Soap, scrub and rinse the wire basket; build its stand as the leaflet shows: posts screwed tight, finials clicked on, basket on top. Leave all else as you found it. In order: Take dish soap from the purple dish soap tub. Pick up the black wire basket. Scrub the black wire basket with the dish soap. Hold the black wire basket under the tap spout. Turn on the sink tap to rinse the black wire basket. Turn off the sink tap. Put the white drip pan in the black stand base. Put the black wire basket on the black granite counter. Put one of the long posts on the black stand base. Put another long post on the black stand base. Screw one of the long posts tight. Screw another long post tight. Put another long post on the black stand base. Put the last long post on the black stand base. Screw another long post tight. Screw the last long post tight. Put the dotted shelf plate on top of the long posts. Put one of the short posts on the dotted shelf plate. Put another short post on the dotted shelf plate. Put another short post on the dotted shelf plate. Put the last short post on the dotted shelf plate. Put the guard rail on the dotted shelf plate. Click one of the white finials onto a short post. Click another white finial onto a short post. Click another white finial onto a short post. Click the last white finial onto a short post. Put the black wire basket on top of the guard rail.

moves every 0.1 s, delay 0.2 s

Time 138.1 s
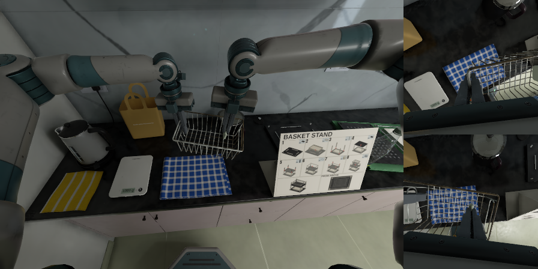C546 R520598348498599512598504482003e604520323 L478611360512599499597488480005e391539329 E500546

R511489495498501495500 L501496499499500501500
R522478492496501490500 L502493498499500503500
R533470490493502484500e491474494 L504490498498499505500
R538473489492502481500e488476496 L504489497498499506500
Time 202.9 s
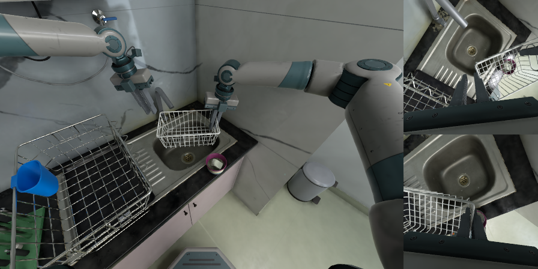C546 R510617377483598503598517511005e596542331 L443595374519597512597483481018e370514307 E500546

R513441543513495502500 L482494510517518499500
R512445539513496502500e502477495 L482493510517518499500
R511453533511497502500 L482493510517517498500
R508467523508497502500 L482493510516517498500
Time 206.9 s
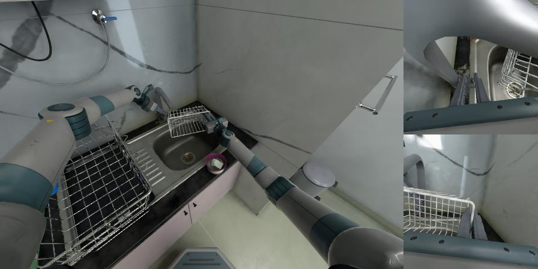C546 R501640436457501590590500543005e572634301 L437650442540580545574500433018e397572330 E500546

hold
R501496499 L500497497
R501495499
hold
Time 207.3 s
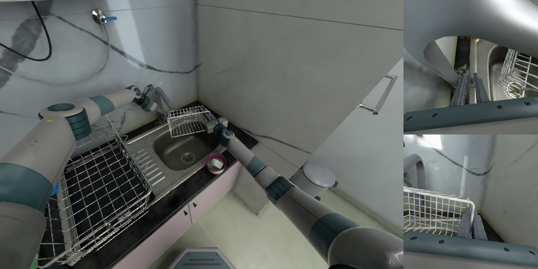C546 R501640437457501590590500543005e572634301 L437650442540580545574500433018e397572330 E500546

hold
hold
L501498497501500500482
hold
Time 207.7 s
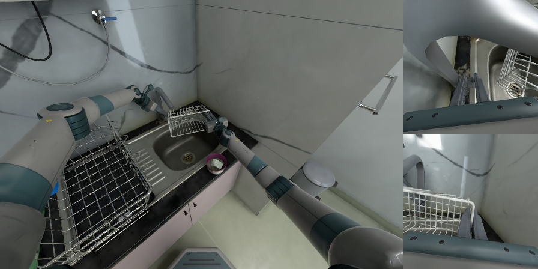C546 R501640437457501590590500543005e572633301 L437650441540580545574500433018e396572330 E500546

hold
L499498499
hold
hold
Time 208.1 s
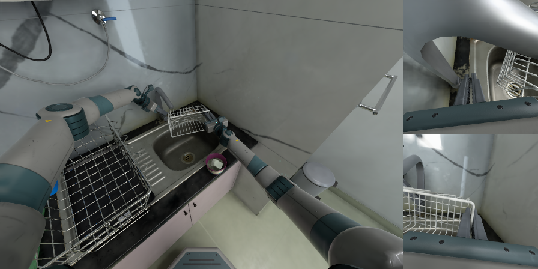C546 R501640437457501590590500543005e572633301 L438650441540580545574500433007e396572329 E500546

hold
L502498502502500498500
L505498505505500496500
L509499508507499494500e506513500
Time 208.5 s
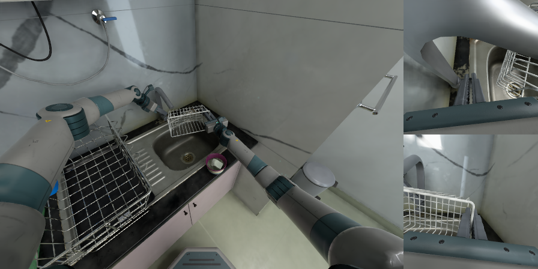C546 R501640437457501590590500543005e572633301 L438650441540580545574500433007e396572330 E500546

L512500511509499493500e506516499
L514502513508499493500e511518500
L515504513507500493500e515521501
L513505511505499494500
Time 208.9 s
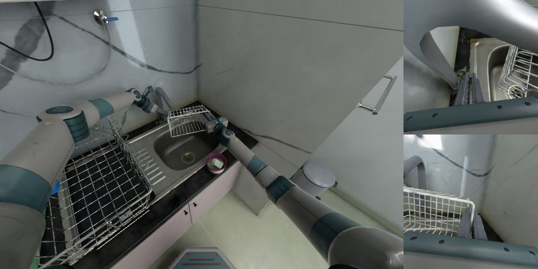C546 R502639437457500590590500543005e573633303 L440650444545574550574501433007e396575330 E500546

L507503506
hold
L502501501500499498500
L502501501
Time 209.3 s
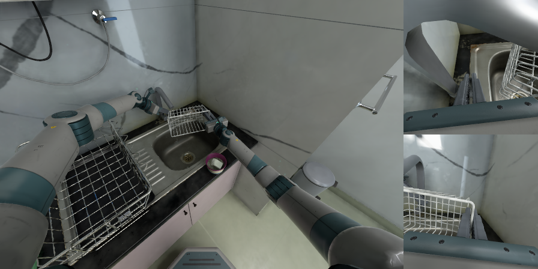C546 R501639437457500590590500543005e572633302 L442651446548570553574501432008e397578329 E500546

hold
hold
hold
hold
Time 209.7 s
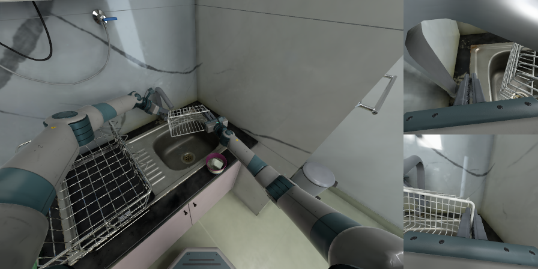C546 R501639437457500590590500543005e572633302 L442651446548570554574501433007e397578329 E500546

hold
hold
L502501501500499498511
hold
